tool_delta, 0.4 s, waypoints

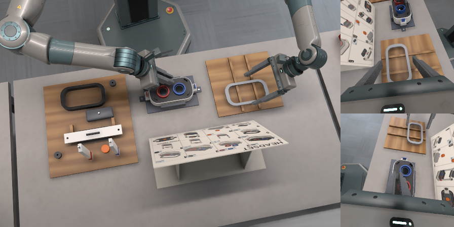R 24 1137 490, 56 82 11, 18 0 -98, 11. L 345 1162 467, -58 81 -11, -19 0 98, 110. Camera 1218, 2 95 30, 100 -2 0

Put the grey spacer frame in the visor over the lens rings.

R499498502500500500489 L501500500500500499500
